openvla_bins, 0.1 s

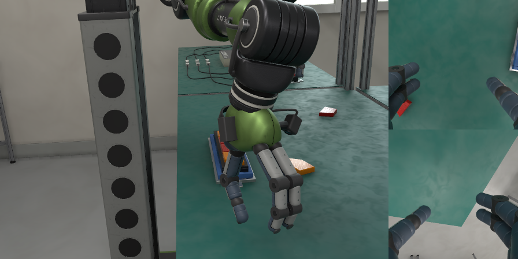R 87 112 549, 12 99 -2, 54 -8 -84, 58, tips 0 -38 145, 12 37 147, -12 37 147. L 231 -140 1120, 28 95 9, -96 28 3, 86, tips 0 52 145, 12 -51 147, -12 -51 147. Base. Camera 420, -5 -94 -34

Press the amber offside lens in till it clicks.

128 128 128 128 128 128 119 128 128 128 128 128 128 128 128 128 128 128 128 128 128 128 174 128 128 128 128 128 128 128 128 128 128 128 128
